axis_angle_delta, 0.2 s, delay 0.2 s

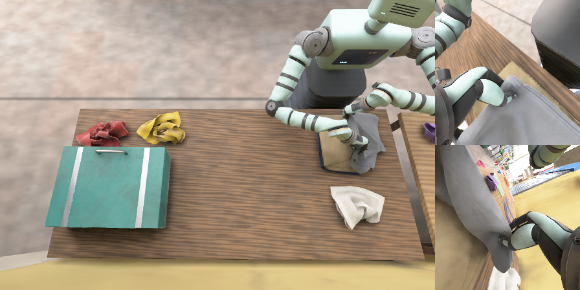R 516 -1 124, 34 29 -90, 0 95 30, 0, tips 18 37 103, 17 55 104, 3 43 108. L 339 -3 122, -1 38 -93, 0 93 38, 0, tips 16 -36 102, 13 -51 104, 2 -45 106. Base. Camera 848 -619 1135, -33 -1 -94, -1 100 -1

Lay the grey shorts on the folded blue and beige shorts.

right position: -0.6 -2.1 -1.6; rotation: 0.97 0.22 0.12 4.5; thumb: 0.0 2.8 -1.7; index: 0.0 -1.3 -0.5; middle: 0.2 -1.7 -1.0
left position: -0.5 -2.0 -1.7; rotation: 1.00 -0.06 -0.02 4.8; gripper: 0.0; thumb: 0.1 -2.6 -1.4; index: 0.4 2.0 -0.9; middle: 0.2 1.4 -0.8
base: 0.0 0.0 0.0
